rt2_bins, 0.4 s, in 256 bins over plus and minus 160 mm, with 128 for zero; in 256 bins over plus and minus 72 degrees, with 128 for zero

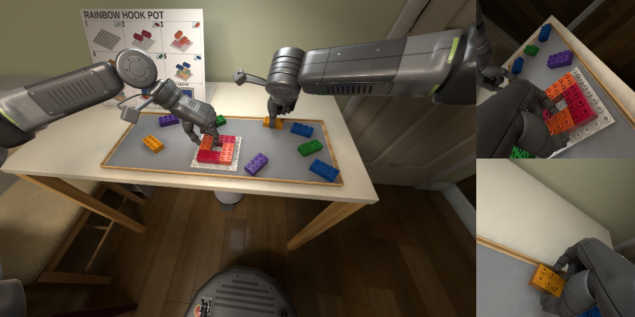R 630 -51 850, 0 0 -100, 98 -21 0, 25, tips 15 19 124, 15 75 126, 6 44 74, -10 41 66, -21 39 60. L 507 144 857, 5 -2 -100, 1 100 -1, 15, tips 15 -26 124, 16 -67 125, 7 -45 62, -10 -43 56, -22 -42 51. Base. Head 6 39. Camera 197 10 1200, 60 8 -80, 11 -99 -3

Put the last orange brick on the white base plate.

0 128 128 128 128 128 128 188 128 128 128 128 128 128 128 128 128 128 128 128 128 128 128 128 128 127 128 128 128 211 127 141 131 126 114 132 128 128 128 128 128 128 128 128 128 128 128 128 128 128
